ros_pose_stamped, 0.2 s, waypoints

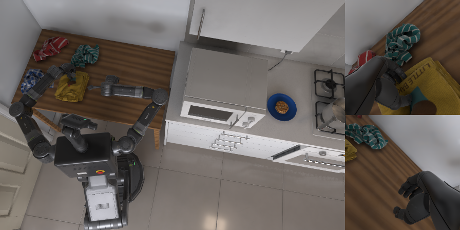R 486 -133 952, 5 0 -100, 99 -10 5, 30, tips 15 24 124, 21 69 125, 4 69 125, -12 69 122, -27 72 109. L 654 153 842, -2 0 -100, -96 27 2, 36, tips 14 -19 125, 21 -70 126, 4 -70 126, -12 -72 122, -28 -74 110. Base. Camera -274 -377 2441, 33 -8 -94, -11 -99 5
right_pose: {position: {x: 0.4857, y: -0.1331, z: 0.9521}, orientation: {x: 0.740, y: 0.672, z: 0.018, w: 0.017}}
right_gripper: {position: 0.0296}
right_thumb: {thumb_x: 0.0150, thumb_y: 0.0244, thumb_z: 0.1240}
right_index: {index_x: 0.0209, index_y: 0.0690, index_z: 0.1252}
right_middle: {middle_x: 0.0039, middle_y: 0.0690, middle_z: 0.1253}
right_ring: {ring_x: -0.0123, ring_y: 0.0692, ring_z: 0.1218}
right_little: {little_x: -0.0275, little_y: 0.0716, little_z: 0.1093}
left_pose: {position: {x: 0.6540, y: 0.1534, z: 0.8423}, orientation: {x: 0.603, y: -0.798, z: -0.007, w: 0.005}}
left_gripper: {position: 0.0360}
left_thumb: {thumb_x: 0.0139, thumb_y: -0.0187, thumb_z: 0.1250}
left_index: {index_x: 0.0210, index_y: -0.0698, index_z: 0.1257}
left_middle: {middle_x: 0.0040, middle_y: -0.0696, middle_z: 0.1255}
left_ring: {ring_x: -0.0122, ring_y: -0.0715, ring_z: 0.1215}
left_little: {little_x: -0.0280, little_y: -0.0744, little_z: 0.1097}
base: {forward: 0.0000, left: 0.0000, turn_left: 0.000}

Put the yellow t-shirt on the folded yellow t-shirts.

right_pose: {position: {x: 0.4862, y: -0.1330, z: 0.9520}, orientation: {x: 0.740, y: 0.672, z: 0.017, w: 0.017}}
right_gripper: {position: 0.0298}
right_thumb: {thumb_x: 0.0154, thumb_y: 0.0239, thumb_z: 0.1238}
right_index: {index_x: 0.0209, index_y: 0.0689, index_z: 0.1252}
right_middle: {middle_x: 0.0039, middle_y: 0.0694, middle_z: 0.1253}
right_ring: {ring_x: -0.0131, ring_y: 0.0685, ring_z: 0.1215}
right_little: {little_x: -0.0279, little_y: 0.0710, little_z: 0.1089}
left_pose: {position: {x: 0.6571, y: 0.1534, z: 0.8371}, orientation: {x: 0.603, y: -0.798, z: -0.006, w: 0.004}}
left_gripper: {position: 0.0183}
left_thumb: {thumb_x: 0.0149, thumb_y: -0.0207, thumb_z: 0.1250}
left_index: {index_x: 0.0210, index_y: -0.0638, index_z: 0.1257}
left_middle: {middle_x: 0.0040, middle_y: -0.0636, middle_z: 0.1255}
left_ring: {ring_x: -0.0122, ring_y: -0.0665, ring_z: 0.1215}
left_little: {little_x: -0.0280, little_y: -0.0704, little_z: 0.1097}
base: {forward: -0.0001, left: 0.0000, turn_left: 0.000}
